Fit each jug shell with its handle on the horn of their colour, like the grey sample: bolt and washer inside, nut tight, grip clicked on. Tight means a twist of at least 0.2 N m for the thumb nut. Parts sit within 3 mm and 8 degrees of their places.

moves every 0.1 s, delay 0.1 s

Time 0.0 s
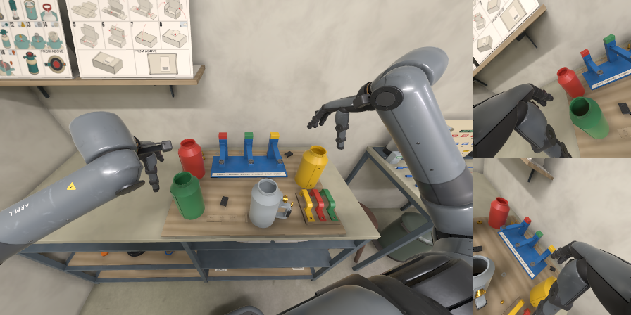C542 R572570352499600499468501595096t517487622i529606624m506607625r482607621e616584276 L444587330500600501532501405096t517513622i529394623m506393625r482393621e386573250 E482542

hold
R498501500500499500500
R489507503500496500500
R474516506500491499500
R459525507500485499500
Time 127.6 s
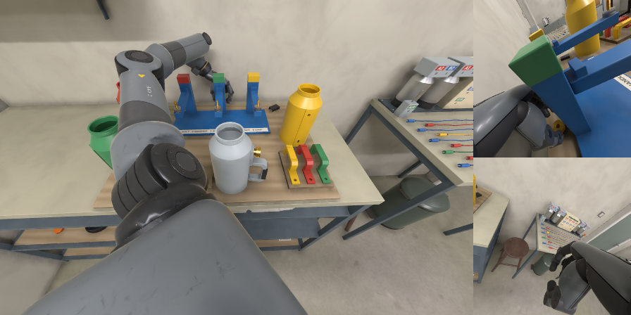C550 R663535240500600499547501588007t517530607i525563609m506544575r487540566e614550169 L486604426504599487403501478036t517480623i526427625m506427624r487460567e449543344 E553550

L500514500
L500509500
L500505500
L500502500500500501500
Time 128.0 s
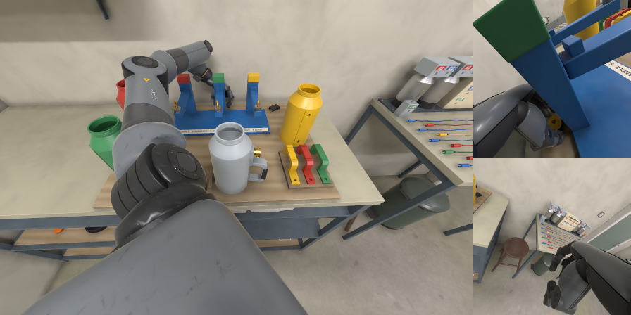C550 R663535240500600499547501588007t517530607i525563609m506544575r487540566e614550169 L487610426504599487403501478036t517480623i526427625m506427624r487460567e450545345 E553550

hold
hold
Lt500497500i500502500m500502500
Lt500495500i500504500m500504500
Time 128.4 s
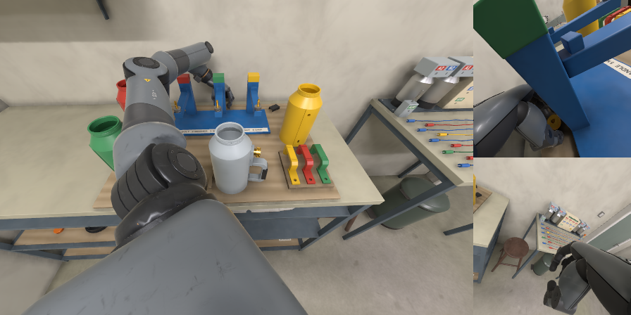C550 R663535240500600499547501588007t517530607i525563609m506544575r487540566e614550169 L487610426504599487403501478036t517479624i526427624m506427624r487460567e450545345 E553550

Li500504500m500504500
Lt500496500i500504500m500504500
Lt500496500i500504500m500504500
Lt500496500i500504500m500504500
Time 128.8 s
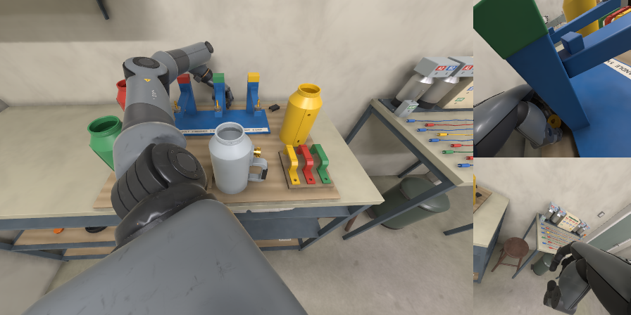C550 R663535240500600499547501588007t517530607i525563609m506544575r487540566e614550169 L487610426504599487403501478025t517474624i525432625m506432624r487460567e450545345 E553550

Lt500496500i500504500m500504500
Lt500496500i500504500m500504500
Lt500501500i500499500m500504500
Lt500498499i500501499m500500499
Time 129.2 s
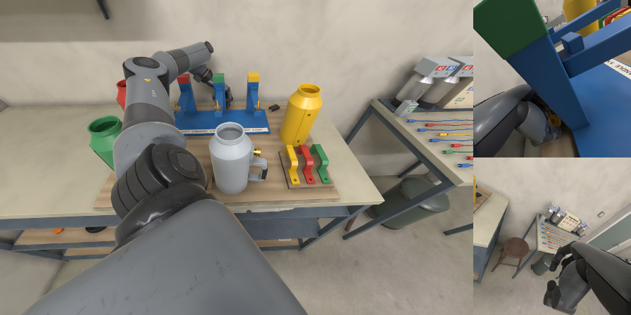C550 R663535240500600499547501588007t517530607i525563609m506544575r487540566e614550169 L487610426504599487403501478020t517472624i525435625m506436625r487460567e450545345 E553550

Lt501493498i500503499m500501499r500500498
Lt501489498i500505499m500502499r500500497
Lt501493498i500503499
Li500504499r500500497
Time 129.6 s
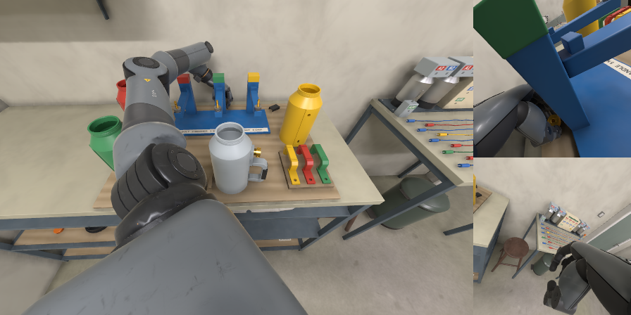C550 R663535240500600499547501588007t517530607i525563609m506544575r487540566e614550169 L487610426504599487403501478019t517470623i525435624m506435624r487460564e450545345 E553550

Lr500500497
Lr500500497
Lr500500497
L500499500t500493499m500503499r500500497
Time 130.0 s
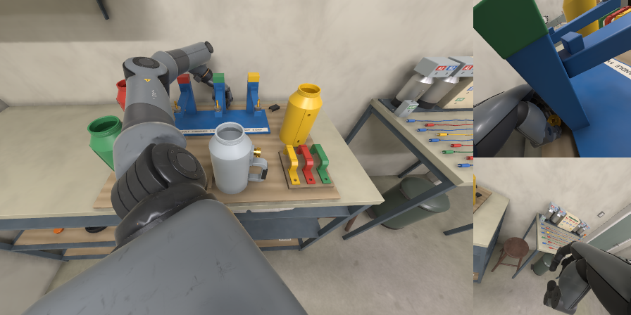C550 R663535240500600499547501588007t517530607i525563609m506544575r487540566e614550169 L487610426504599487403501478019t517470623i525435624m506435624r487460561e450545345 E553550

L500495500
L500489500r500499498
L500479500t501492498i500505499m500504498r500499498
L500470499
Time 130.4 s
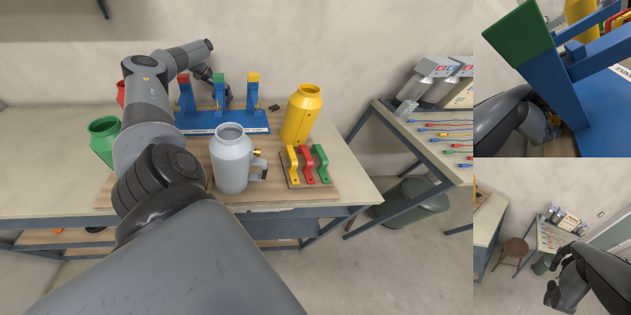C550 R663535240500600499547501588007t517530607i525563609m506544575r487540566e614550169 L487606426504599487403501478018t516470623i525435624m506435624r487459558e449543344 E553550

L500464499r500499499
L500461500t501491498m500504499
L500460500t502490498r500498499
L500461500i500505499
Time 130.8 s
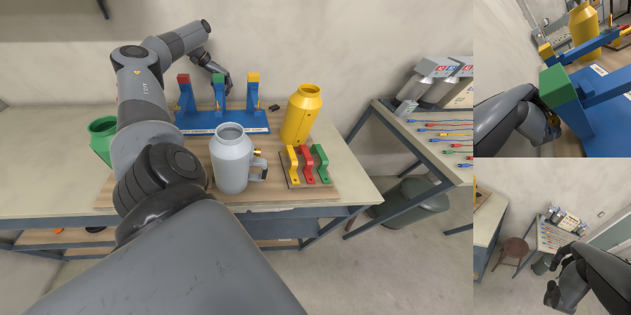C550 R663535240500600499547501588007t517530607i525563609m506544575r487540566e614550169 L487589426504599487403501478018t516470623i525435624m506436624r486458557e448538343 E553550

L500462500e504489500
L500463500e505490500
L501463498e504491501
L503465495499501500500
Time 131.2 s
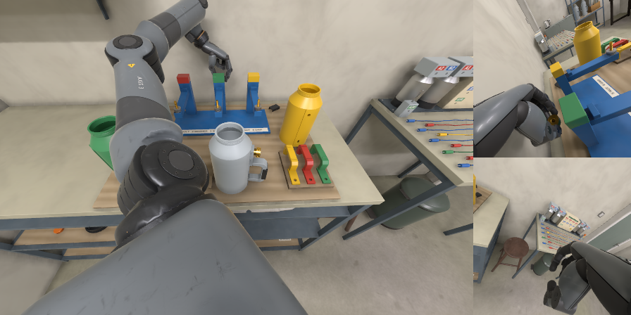C550 R663535240500600499547501588007t517530607i525563609m506544575r487540566e614550169 L487573425504599487403501478018t517470624i525435625m506436624r486457556e449534343 E553550

L506466488500503500500
L512468480500506500500
L517475469500509500500
L521484460500511500500
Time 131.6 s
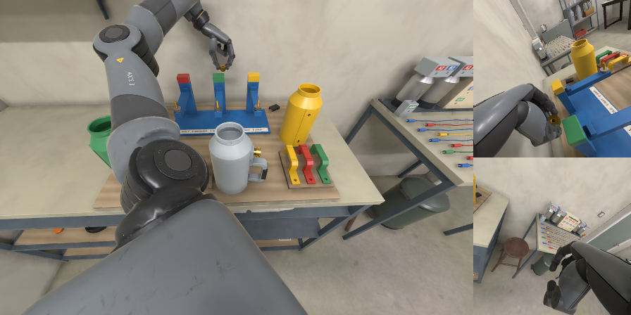C550 R663535240500600499547501588007t517530607i525563609m506544575r487540566e614550169 L492560417503599487401501486018t517470624i525435625m506436624r486457556e445529339 E553550

L524495453500512500500
L526501450500513499500
L526505450500513499500
L527505450500513500500
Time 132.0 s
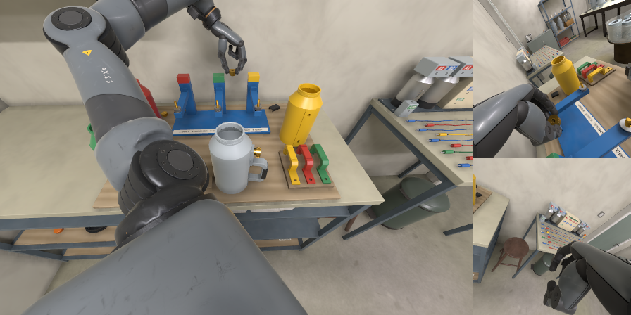C550 R663535240500600499547501588007t517530607i525563609m506544575r487540566e614550169 L502559397500599488400501504018t517470624i525435625m506436624r486457556e436522330 E553550

L527505450499513500500
L526506450499513499500t500491497i500506498m500505498
L525510453499513499500
L524516455499513500500
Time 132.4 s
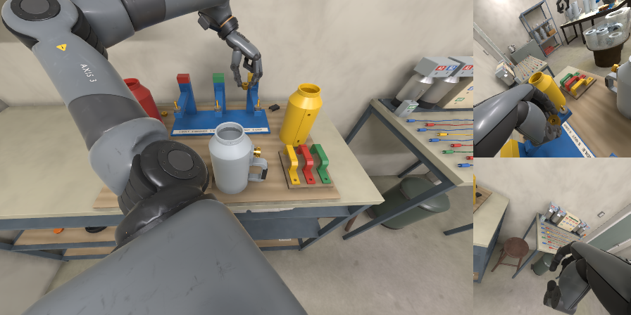C550 R663535240500600499547501588007t517530607i525563609m506544575r487540566e614550170 L513562376498599488403501524018t516470623i525435624m506436624r486457556e433518325 E553550

L522525459499511500500
L520533463500510499500
L518538466500509499500
L517541467499509500500
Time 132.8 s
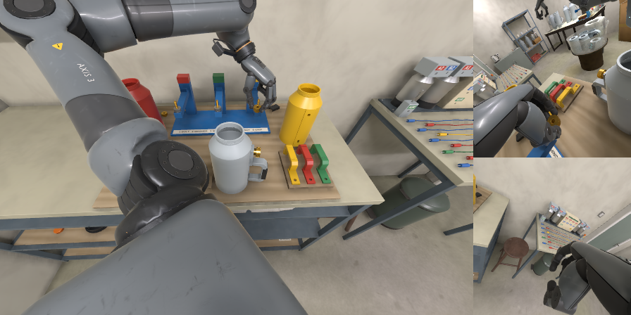C550 R663535240500600499547501588007t517530607i525563609m506544575r487540566e614550169 L522575359496599489408500539018t516470623i525436624m506436624r486457556e433518325 E553550

L517542468499508500500
L516543469500508500500
L514541472500507499500
L512537476500506499500
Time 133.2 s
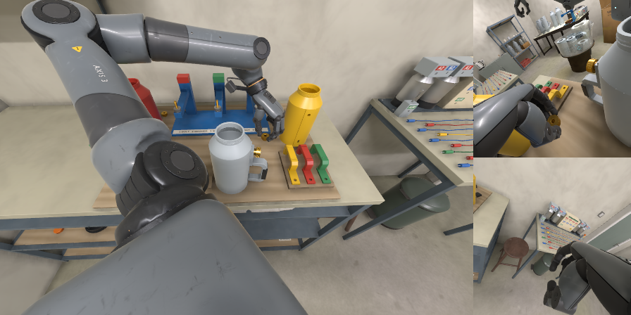C550 R663535240500600499547501588007t517530607i525563609m506544575r487540566e614550169 L529594346494599489413500549018t516470623i525436624m506436624r486457556e436522330 E553550

L508532484500504500500
L504526491500503500500
L502517496
L500509499
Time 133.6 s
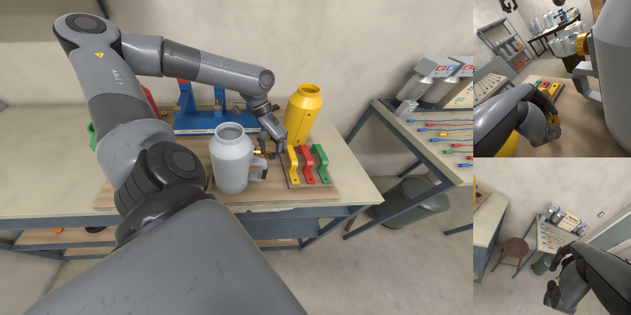C550 R663535240500600499547501588007t517530607i525563609m506544575r487540566e614550169 L532605342493599489415500553018t516470623i525436624m506436624r486457556e439526334 E553550

hold
L500501500t502491498
hold
hold
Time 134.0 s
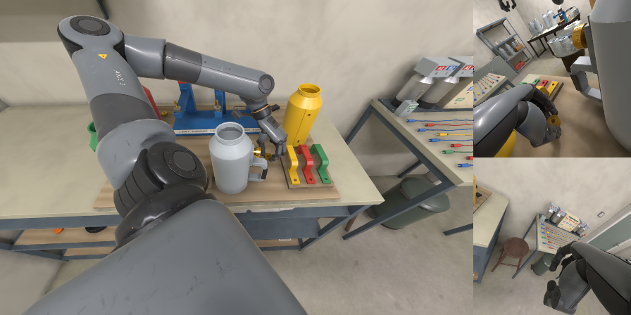C550 R663535240500600499547501588007t517530607i525563609m506544575r487540566e614550169 L532606342494599489415500553018t517470623i525436624m506436624r486457556e439526334 E553550

L499502500
L499504500
L499506499
L499507499
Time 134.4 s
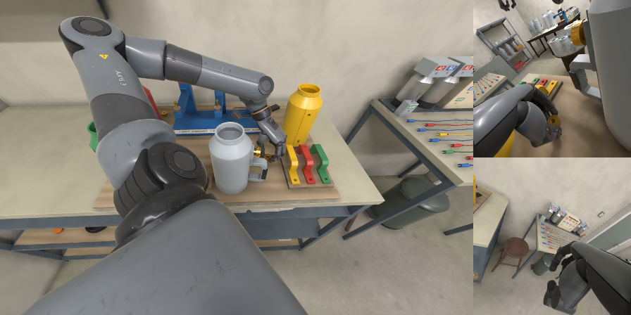C550 R663535240500600499547501588007t517530607i525563609m506544575r487540566e614550169 L532608342494599489415500553018t517471623i525436624m506436624r486457556e439527335 E553550

L500506500
L500504500
L500502500
hold
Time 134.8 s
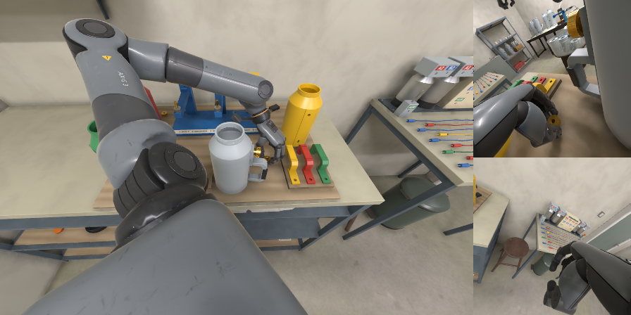C550 R663535240500600499547501588007t517530607i525563609m506544575r487540566e614550169 L532610342494599489415500553018t517471623i525436624m506436624r486457556e439527335 E553550

hold
Lt501495499i500502500m500502500
Lt500499500i500501500m500501500
Lt500501500i500499500m500499500
Lt500502500i500498500m500498500
